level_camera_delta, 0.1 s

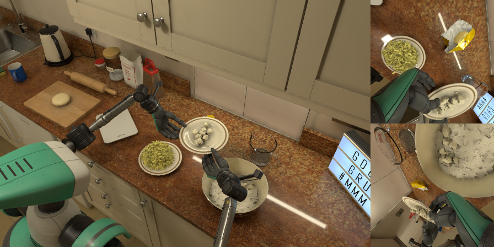R 69 874 745, -34 -27 90, -1 96 28, 1, tips 17 54 121, 22 69 125, 4 70 125, -12 67 122, -28 69 109. L -45 886 875, 87 25 -42, 20 -97 -16, 30, tips 15 -25 124, 21 -69 126, 4 -69 126, -12 -70 122, -28 -72 109. Camera 1082, -3 70 71, 100 4 0

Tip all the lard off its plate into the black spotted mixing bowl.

R500498500502500500499t504532475i499483496m500491498r500498500l500500500 L509500496500500500499t500500500i500500500m500500500r500500500l500500500
